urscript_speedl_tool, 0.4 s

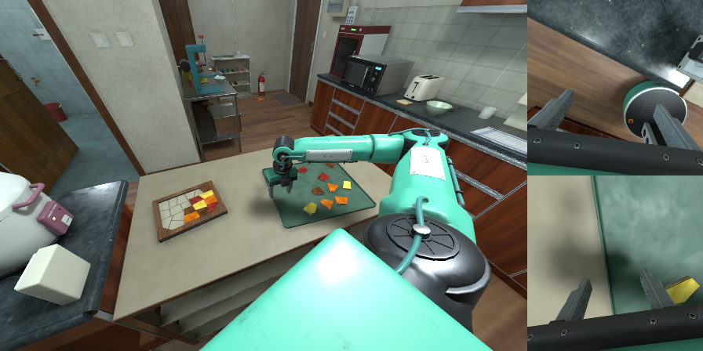R 67 533 485, 0 100 1, 95 0 32, 66. L -638 371 -14, 0 100 0, 79 0 61, 110. Base. Head -37 42. Camera 1428, 0 67 74, 100 0 0

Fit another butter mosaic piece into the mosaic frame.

speedl(in_tool([-0.105, 0.168, 0.016, 0.00, -0.01, -0.80]), a=5) # right
rq_move(101) # right
speedl(in_tool([0.000, 0.000, 0.000, 0.00, 0.00, 0.00]), a=5) # left
rq_move(0) # left
set_base([0.000, 0.000, 0.000])
set_head([0.00, 0.00])
